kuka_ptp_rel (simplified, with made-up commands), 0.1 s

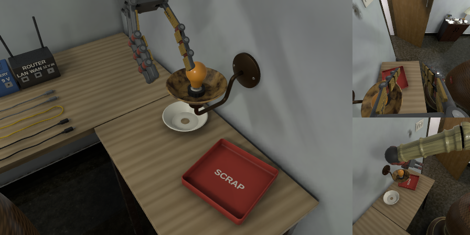R joints -36 -7 66 56 -40 89 -61, 537 149 373, 12 -70 -70, -96 -26 9, 68. Torso joints 258. Camera 438 -292 662, 17 71 -68, 96 -27 -5

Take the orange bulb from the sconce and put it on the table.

PTP_REL {A1 1.00, A2 1.16, A3 -1.05, A4 -1.58, A5 3.03, A6 -0.56, A7 0.28}
